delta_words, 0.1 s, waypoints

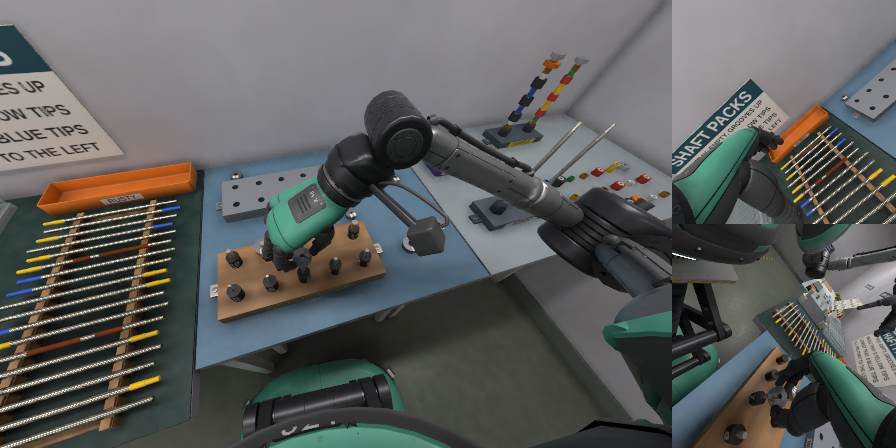R -42 311 165, -7 99 14, -90 -1 -43, 22, tips 15 27 124, 24 65 125, 7 64 125, -10 42 56, -22 41 51. L -438 173 167, 0 100 0, 18 0 -98, 96, tips 15 12 123, 21 -106 124, 4 -106 125, -13 -107 122, -28 -104 102. Camera 420, 3 81 59, 100 -4 0

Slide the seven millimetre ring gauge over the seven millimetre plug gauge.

R right 1 down 8 near 5 ccw 1 close 14t501512497i499494498m500495498r500500500l501499501 L away 1 tipaway 0
